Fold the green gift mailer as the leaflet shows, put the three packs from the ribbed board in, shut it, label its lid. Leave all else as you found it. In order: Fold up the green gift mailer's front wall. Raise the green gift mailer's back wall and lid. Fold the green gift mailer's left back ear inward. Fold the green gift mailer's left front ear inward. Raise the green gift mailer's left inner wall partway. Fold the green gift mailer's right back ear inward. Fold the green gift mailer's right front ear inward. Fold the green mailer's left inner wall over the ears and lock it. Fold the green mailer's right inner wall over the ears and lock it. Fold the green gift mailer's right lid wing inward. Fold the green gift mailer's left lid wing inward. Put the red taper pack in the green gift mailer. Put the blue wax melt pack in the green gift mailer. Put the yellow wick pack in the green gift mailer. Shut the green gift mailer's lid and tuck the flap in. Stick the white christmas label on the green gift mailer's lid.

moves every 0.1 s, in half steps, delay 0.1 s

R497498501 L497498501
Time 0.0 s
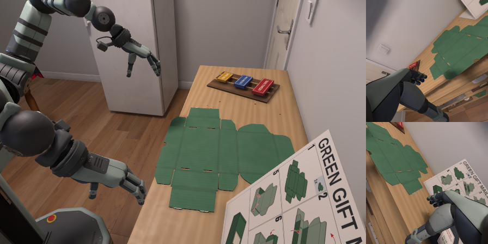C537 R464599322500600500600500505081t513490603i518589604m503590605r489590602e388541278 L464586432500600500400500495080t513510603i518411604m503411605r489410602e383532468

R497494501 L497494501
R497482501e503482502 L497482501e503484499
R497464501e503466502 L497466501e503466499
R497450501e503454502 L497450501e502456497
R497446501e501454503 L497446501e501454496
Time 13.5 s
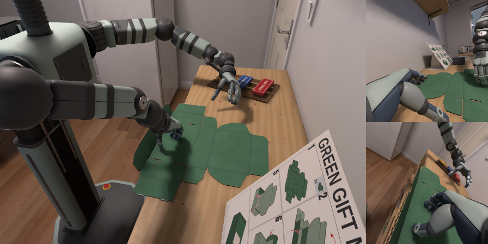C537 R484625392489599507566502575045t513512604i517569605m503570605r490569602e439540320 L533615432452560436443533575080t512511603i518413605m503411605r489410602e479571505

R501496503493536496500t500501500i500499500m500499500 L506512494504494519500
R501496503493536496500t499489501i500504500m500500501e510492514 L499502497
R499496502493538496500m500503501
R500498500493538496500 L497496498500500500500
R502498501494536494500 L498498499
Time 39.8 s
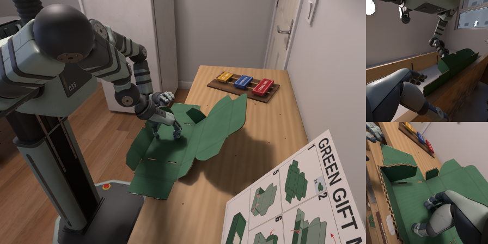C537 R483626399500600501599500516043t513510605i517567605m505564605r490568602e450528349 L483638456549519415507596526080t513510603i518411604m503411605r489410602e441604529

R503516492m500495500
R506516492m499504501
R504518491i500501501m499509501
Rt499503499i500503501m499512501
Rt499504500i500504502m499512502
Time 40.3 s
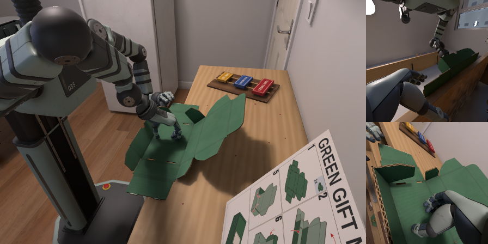C537 R484626399499600502599501517041t513508605i518564604m504560604r490568602e450529347 L482638456549519415507596526080t513510603i518411604m503411605r489410602e441604529

R498518492t499504500i500505502m499511502
Ri499507501m499510501
R498520492t500501500i499508501m499509501
R507520490t500499500i499509501
R513518487i499510501
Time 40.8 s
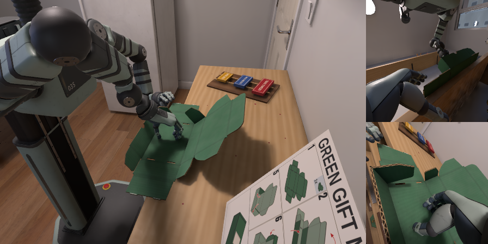C537 R484626399499600502599500517041t512512604i518563605m503568604r490568602e450529347 L482638456549519415508596526080t513510603i518411604m503411605r489410602e441604529

R520518485i499512501m500506502
R520518485i499513501m500505502
R511520488i499515501
R499520490i499515500
R496520492i499516500m500505502
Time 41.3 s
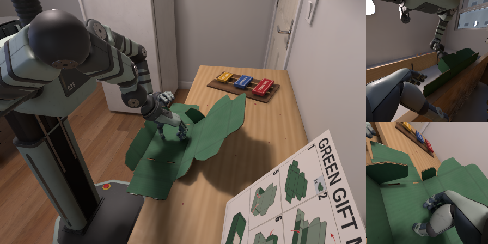C537 R487626398499600502599500517042t512511604i518563605m503569605r490568602e450530346 L482638456549519415508596526080t513510603i518411604m503411605r489410602e441604529

Ri499516499m500503502
hold
hold
R496514492i500497500 L491498496500496500500
R494508494i501491501m499504503 L483496493
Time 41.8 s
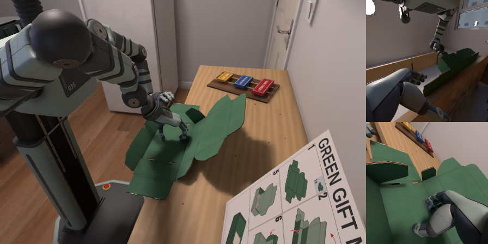C537 R488626398499600501599500517051t512510604i517579605m504568604r490568602e450529346 L483638456549519415507596526080t513510603i518411604m503411605r489410602e441603529

R496502492i501490501 L484496494
R498498492i501493500
R509498489
R522498488m499503501
R529498488
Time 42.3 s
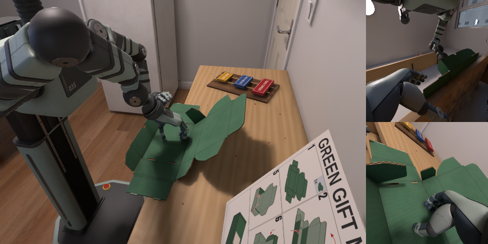C537 R489625397498600501599502517045t512511604i518568605m503570607r490568602e449529345 L481637455551519416507596526080t513510603i518411604m503411605r489410602e441603530

R531500490m499501500e503514488 L498500499500498500500
R528500490m500500499
R520500492m500498499 L497498498
R497500498m501498499
R475500505m501498499
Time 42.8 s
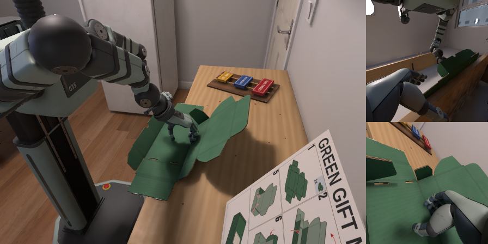C537 R496625395497600501599503517045t512511604i518568605m503570606r490568602e450531344 L481637455551519416506596526080t513510603i518411604m503411605r489410602e441603530

R468500508
R472506506
R481512504
R484518502
R488518499501500503500
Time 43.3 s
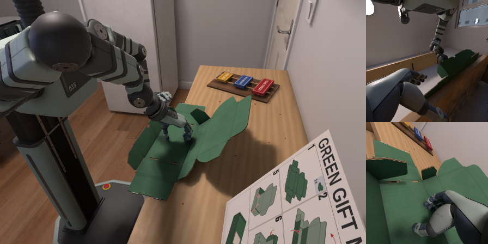C537 R491626397498600501599501516045t512511604i518568605m503569605r490568602e450530345 L480637455551519416507596526080t513510603i518411604m503411605r489410602e441603530

Rm501498501
Rm501497501
hold
Ri500499501m501496501
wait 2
Ri500499500m501496501 L497498498
Rm501496501
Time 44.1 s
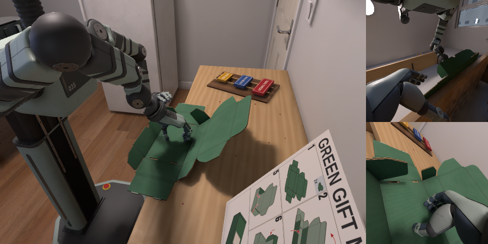C537 R491626397500600501599500516045t512511604i518568606m503569605r490568602e450530345 L480637455551519416507596526080t513510603i518411604m503411605r489410602e441603530

Rm501496501
L498500499
Rm501496501
L499510497500502500500e491512496
L503532495500504500500e485534483
Rm501495501 L504548493500506500500e483548472
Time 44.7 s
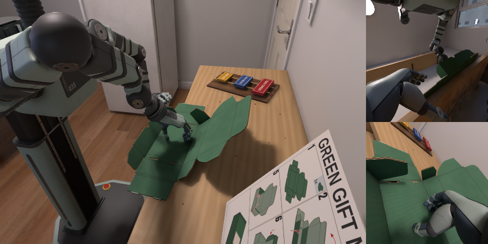C537 R491626397500600501599500516044t512511604i518567605m503568605r490568602e450530345 L480640455550519416507596526080t513510603i518411604m503411605r489410602e439606528

L508548491501506498500e483550467
Rm501495502 L513538484e487542469
Ri499500500 L517526475500502500500e493530474
L518510469502502501500e503516485
R488518499 L521496468503502499500e512498496
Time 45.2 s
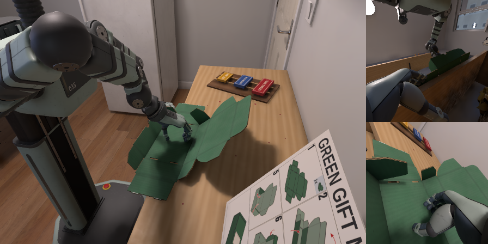C537 R491626397500600501599500516044t512511604i517567605m504568605r490568602e450530345 L484649450547519414508596526080t513510603i518411604m503411605r489410602e437616521

L520474477507500497500
Ri501501500 L513454492515500496500
Rm500496501 L505440503523500494500t500493501i500503501m500503500r500505500
L501436506530500491500i500505501m500505500r500506500
L500436500534500489500t500490501i500508501m500508500r500508500
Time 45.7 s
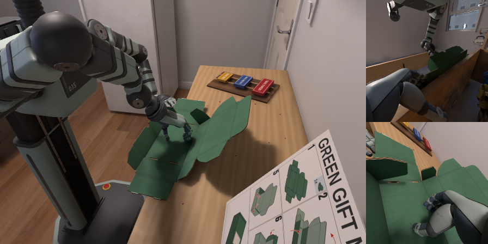C537 R491626397500600501599500516044t512511604i518568605m503567605r490568602e450530345 L488638448548530418512590541080t513506604i518414605m504413605r490415602e443598532

L501436496535500487500t500493500i500509500m500509500r500508500
L502440489537500488500t500492500i500510500m500510500r500510500
L506444484536502490500t500491500i500510500m499510500r500511500
L514446478536502490500t500489500i500511500m499511500r500511500
L523450472536502493500t500494500i500504500m499505500r500505500
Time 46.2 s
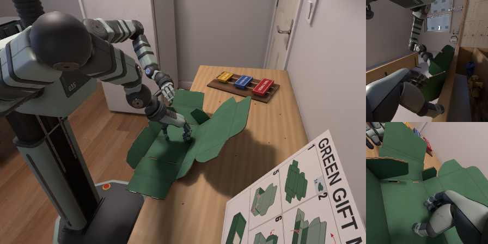C537 R491626397500600501599500516044t512511604i518568605m503567605r490568602e450530345 L489624446552550431522571567051t513493604i518429606m504429605r490430602e438576541

Ri500499500m501497502 L528450468538504494500t500495500i500504500m499505500r500504500
L532450463538504494500t500496500i500502500m499501500
Rm501499502 L534450460537504496500t501483498i500510499m499504499
Rm501500502 L534452453537504498500t502469492i500518496m499508498
Rm501501502 L534452448536502500500t500502500i500501500m499498501
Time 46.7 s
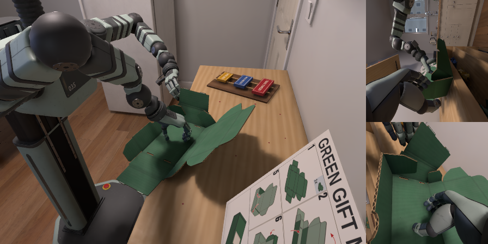C537 R491626397500600501599500516043t512511604i518568605m503565605r490568602e450530345 L496612438552568449528543586024t514476603i518440604m504439604r490435602e443571540

L533454443535502502500i500494501e582500454
L528458461528502502500m499491503
Ri499499500m501501502 L514470497515500503500m499494501
L503472524507496504500m500498500
Rm500502502 L496470528508494510500t500505501i500494500m500497500r500496500
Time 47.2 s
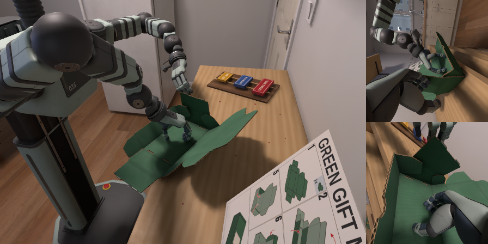C537 R491626397500600501599500516043t512511604i518567605m504566605r490568602e450530345 L502603434551578463528525593040t513487604i518435605m503432606r490434602e453569534

Rm500502502 L493468514513490516500t500507500i500490499m500495499r500493500
Ri500499500 L492466502520486521500t500510500i500485499m500491500r500490500
Rm501502502 L487468491522484522500t500511500i500483499m500489500r500489500
L484474487520482523500t500512500i500483498m500489500r500489500
L482482481520480523500t500512499i500493500m500489499r500490500
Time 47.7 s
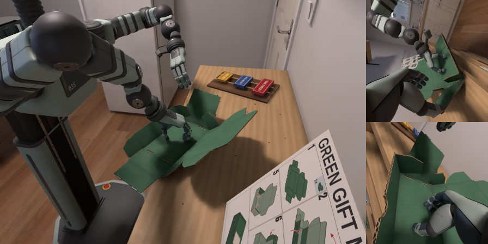C537 R491626397500600501599500516044t512511604i517568605m504567605r490568602e450530345 L499596436539590482513514598069t513500605i518415604m503421606r490421602e460562529

L480490472520476523500t500510499i500495500m500489500r500492500
R493502496t500497500i500502500m501506502r500503500 L479498467519476522500t500507499r500494500
R496476492500498507500t500493500i501507500m501511502r500507500 L478502464519476522500m500496500r500495500
R494452479501492503500t500490500i500511500m500516501r500510500 L477502463517474521500
R485438461500484500500t500488500i500512500m499512499r500511500e447472436 L476502464518474519500e537452431
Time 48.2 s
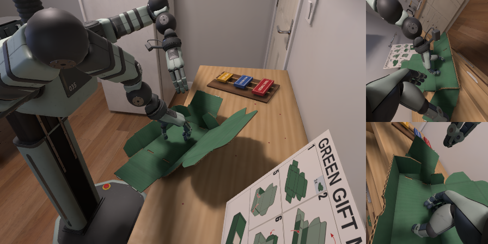C537 R491621395498600501598502518057t512506605i518574605m504577607r490574602e447527342 L493596429521598505490497599080t513510603i518410604m503410605r490411602e473553513

R473438443499480497500t500488500i500511500m499509498r500511500e432480414 L474502463518476519500e527444431
R468440433501476496500t500488499i500509500m499507499r500509500 L474502463517474521500e519444428
R471448428501474496500t501491499i500508499m500506500r500509500 L476502464517474521500e516452429
R475460423501474496500m500504500 L477504466517476521500e512456428
R478472421502472494500t500498499 L479506467517476521500e506456430
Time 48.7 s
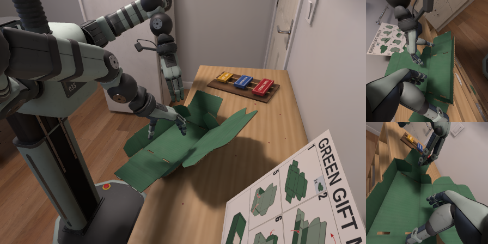C537 R484607378501600501592499539081t513490603i518588605m503589606r489589602e425525318 L487596420499597524470477593080t513511603i518410604m503410605r490410602e478539495

R480482415502472494500t500499500 L479508467515474520500e502460432
R482490408503470495500 L480514469513472516500e500470440
R483494407504470493500 L480520472510470514500e498478446
R485496408503470492500 L482528473507468512500e498484453
R485496408503470492500 L483534474504466508500e503494456
